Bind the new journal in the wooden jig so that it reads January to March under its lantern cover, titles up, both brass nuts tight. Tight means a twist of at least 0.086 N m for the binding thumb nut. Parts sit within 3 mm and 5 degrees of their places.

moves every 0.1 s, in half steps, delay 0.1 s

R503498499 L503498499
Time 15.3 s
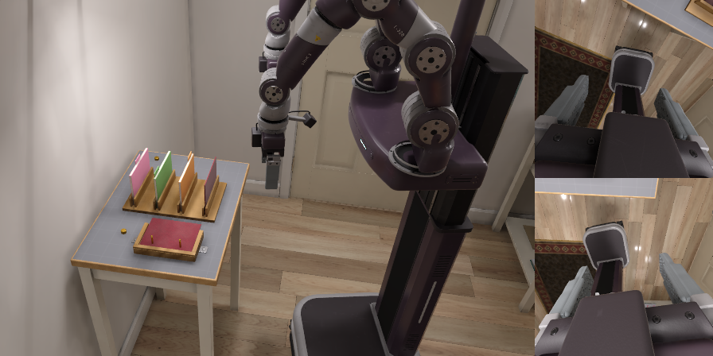C538 R514674572501600500492500600094e556560571 L512677483501600500491500600094e553565480

R503502499 L503502499
R502514501e500516500 L502514501e500516500
R502528501e500532500 L502528501e500532500
R503542499e500542500 L503542499e500542500
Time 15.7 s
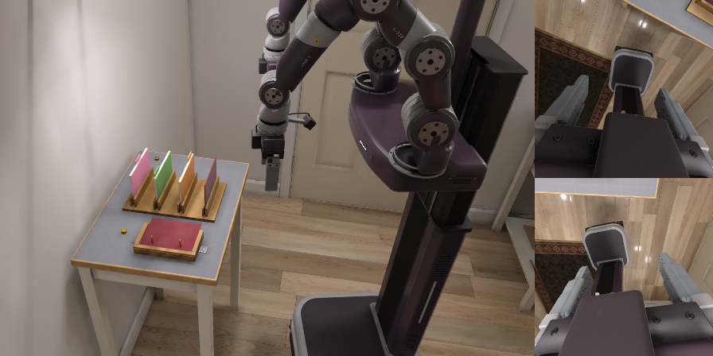C538 R514677572501600500492500600094e555563571 L512681483501600500491501600094e553569480

R503550499e494546500 L503550499e494548500
R503552499e494548500 L503552499e494548500
R502544501e500544500 L502544501e500544500
R502542501e500544500 L504542501e500544500
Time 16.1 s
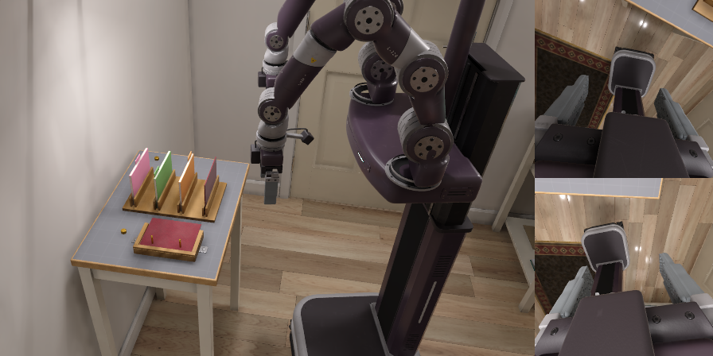C538 R514688572501600500492500600094e554573571 L512691483501600500491500600094e552578480

R504540500e500542500 L504542500e500544500
R503542499e500544500 L503542499e498544499
R503542499e500544500 L501542498e500544500
R502542501e500544500 L502542501e500544500
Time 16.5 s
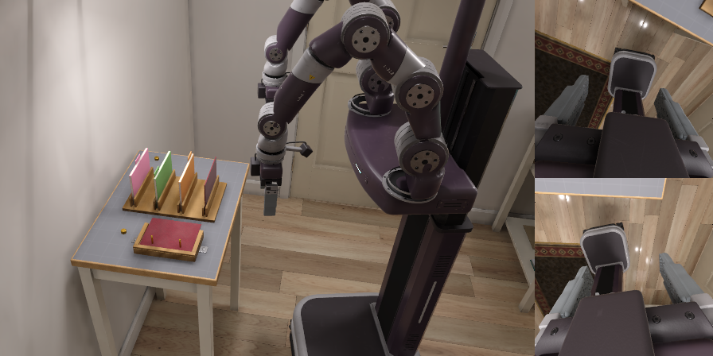C538 R514697572501600500492500600094e554582571 L512700483501600500491501600094e552587480

R502540501e500542500 L502540501e502542501
R502534501e504540500 L502534501e504540500
R503522499e511532500 L503522499e509530499
R503508499
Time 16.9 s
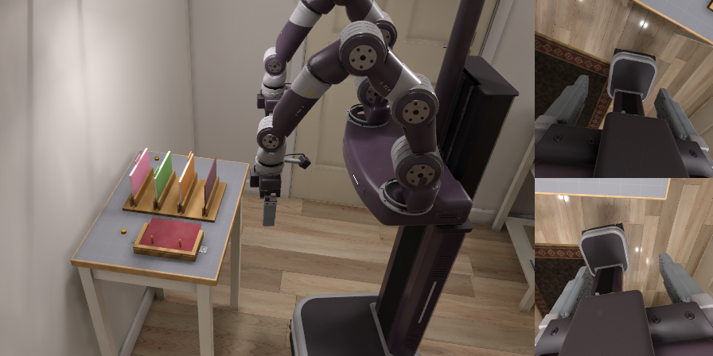C538 R514704573501600500492500600094e555590571 L512708483501600500491501600094e553595480

L503500499
hold
hold
hold
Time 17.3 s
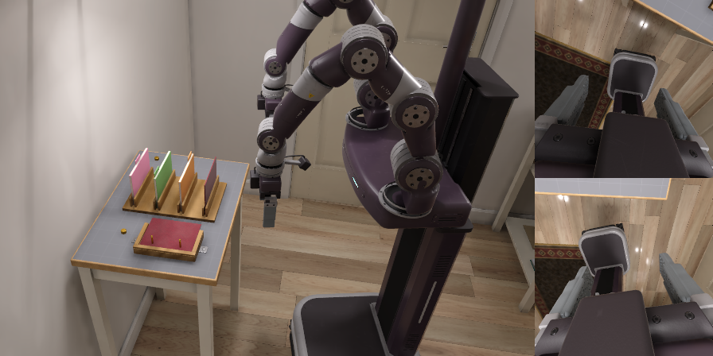C538 R514704572501600500492500600094e556591571 L512708483501600500491501600094e553596480

B500500499
B501503492
B504507482
B506511470
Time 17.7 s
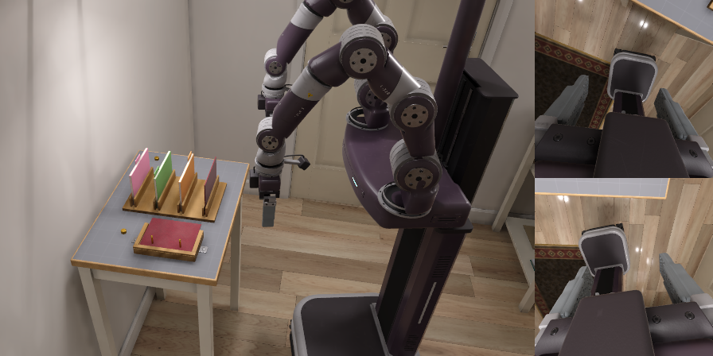C538 R515704574501600500494500600094e556591571 L511708484501600499493501600094e552596480

B508515459
B511518448
B513521439
B514524431
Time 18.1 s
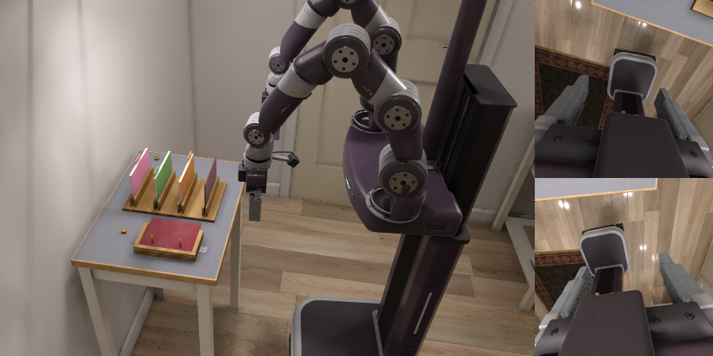C538 R519704578501600500508500600094e559591570 L502708490501600499508501600094e542596480

B515526425
B517528420
B518528418
B518529418
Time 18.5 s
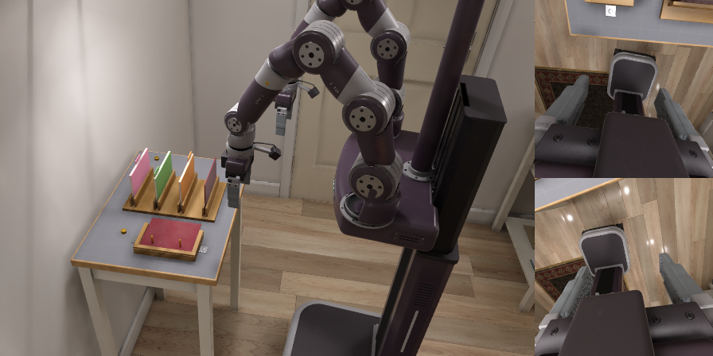C538 R527704585500600500531500595094e565591568 L491708503500600499530501595094e527596484

B517528420
B516527422
B515525428
B514523434
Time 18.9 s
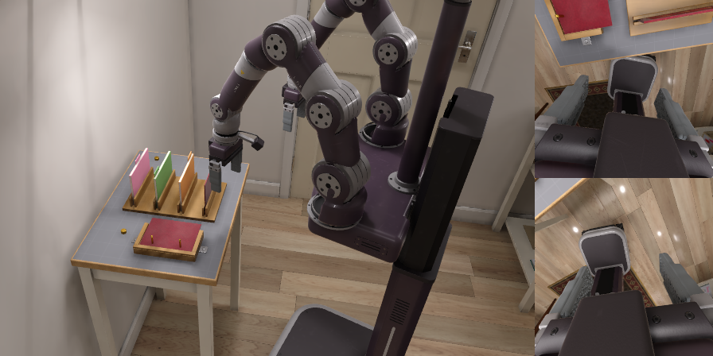C538 R536704589501600500551500586094e569591564 L482708518500600499550501586094e514596491

B512520442
B510517451
B508513462
B505509474
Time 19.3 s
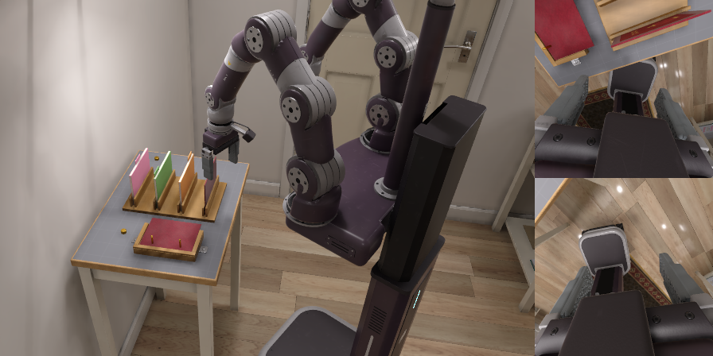C538 R542704591500600500563500578094e571591562 L479708528500600499563500578094e506596498

B503505486
hold
hold
hold
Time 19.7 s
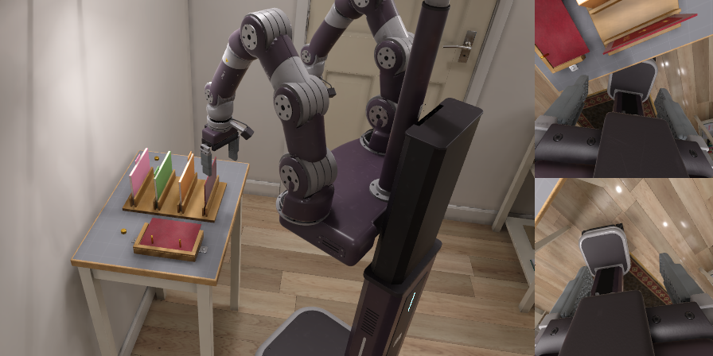C538 R544704592500600500565500576094e572591561 L478708530500600499564501576094e505596499

L498498499 B500500500
L478502502502502507500
L444504506506504517500
L407506513512508529500
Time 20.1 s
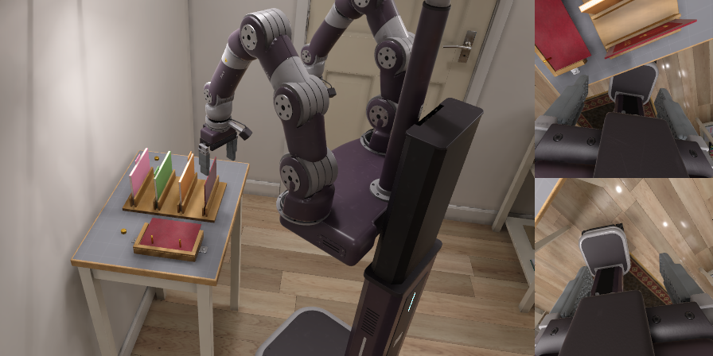C538 R544704592500600499565500576094e572591561 L473709531495600501566503575094e504597499

L372504518518512537500
L344498524523516546500
L331490530530522550500
L332482533535530553500
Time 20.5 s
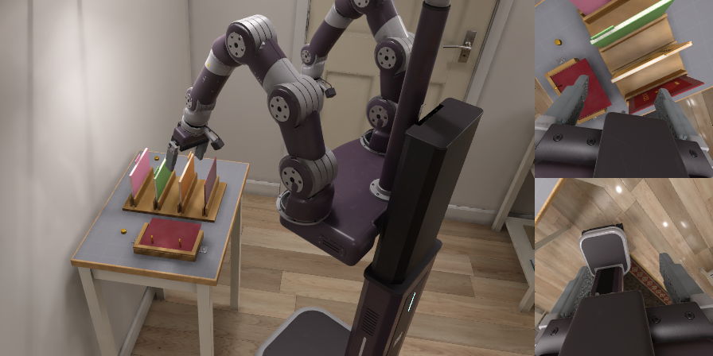C538 R544704592500600499565500576094e572591561 L443709537468593518572511569094e494602498

L345474533538538550500e434538476
L368468530539546543500e433542467
L406470521539552533500e433544456
L447480505539556522500e436548451
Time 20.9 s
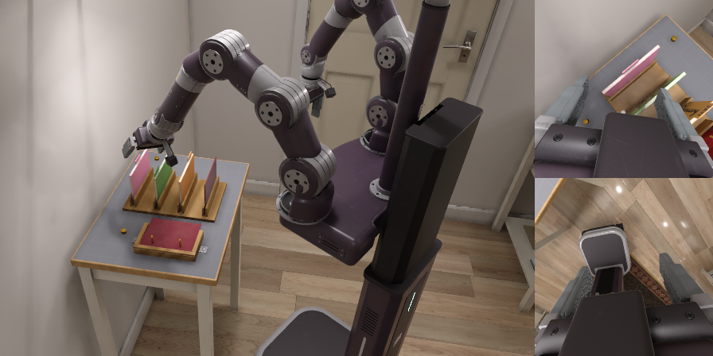C538 R543704592500600499565500576094e572591561 L416705543456572553586518547094e481610493

L485490488537560510500e436548445
L518502471530558501500e443548443
Re499502502 L541510456524554492500e454548443
L554514444519550486500e461544446
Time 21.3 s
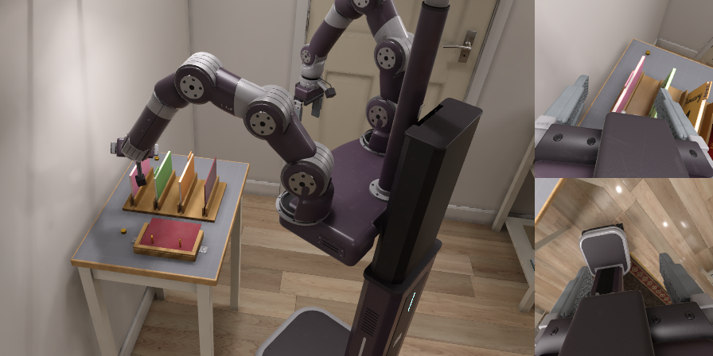C538 R543704592500600500565500576094e572591561 L417705539482557580598512513094e470619482

L558512441516544482500e467538453
Re497500503 L552510445511534483500e477532461
L540508458505524487500e485524473
L525504475503514493500e491514484
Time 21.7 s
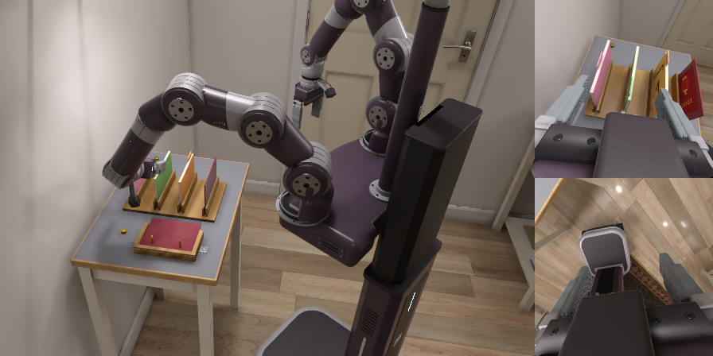C538 R543704592501600499565500576094e572591561 L427708528508551586599502489094e465625473

L513500490501506496500e494506493
Le496502499
hold
hold
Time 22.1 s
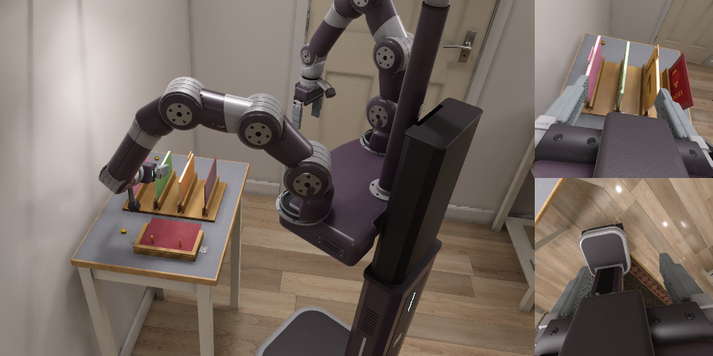C538 R543704592501600500565500576094e571590562 L428708526511550586599500487094e464625473

hold
hold
L504496500
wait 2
L504502500500500500460
L504518500500500500460
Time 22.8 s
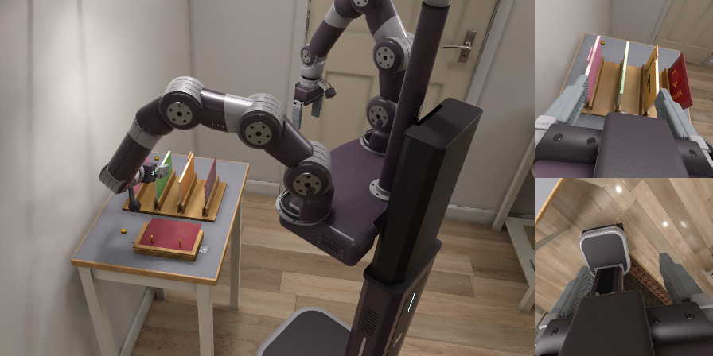C538 R543704592501600500565500576094e571590562 L429708526511550586599500487094e464625473

L503536499500500500460
L502546501500500500472
L502546501
L502540501
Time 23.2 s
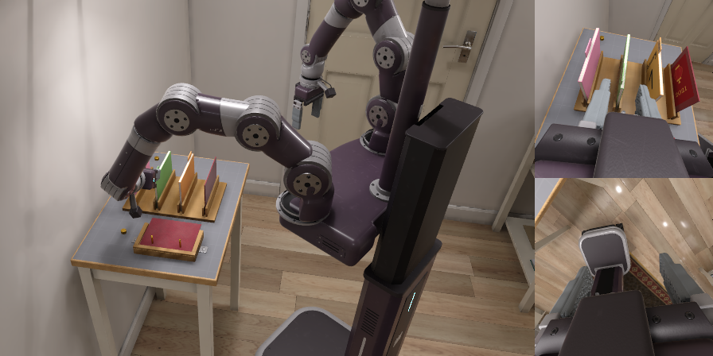C538 R543704592501600500565500576094e571590562 L429716527512550586599499487033e462632473

L503532499
L503522499
L503514499
L503506499
